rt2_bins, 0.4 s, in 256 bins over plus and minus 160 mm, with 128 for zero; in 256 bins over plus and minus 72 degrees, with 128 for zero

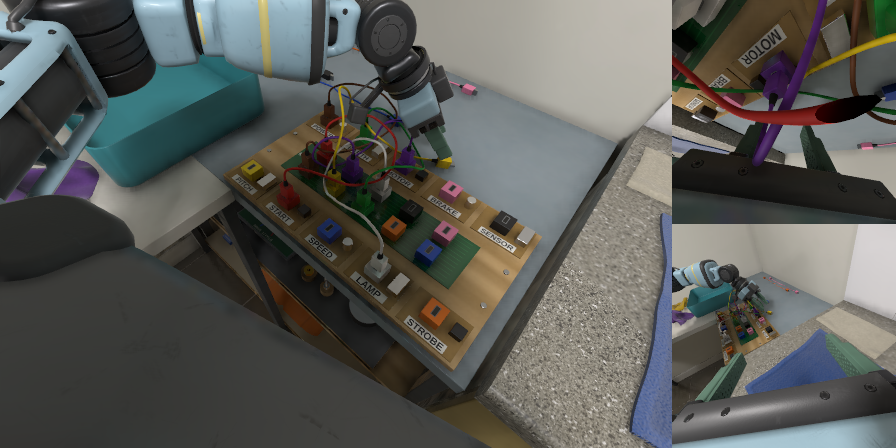R 413 -353 1101, 59 70 -40, 77 -64 1, 110. L 633 74 922, 27 -51 -82, 89 46 1, 48. Base. Head 28 55. Camera 189 34 1265, 51 27 -82, 47 -88 0

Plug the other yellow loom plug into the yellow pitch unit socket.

0 128 128 128 128 128 128 0 132 119 107 132 130 128 175 128 128 128 128 128
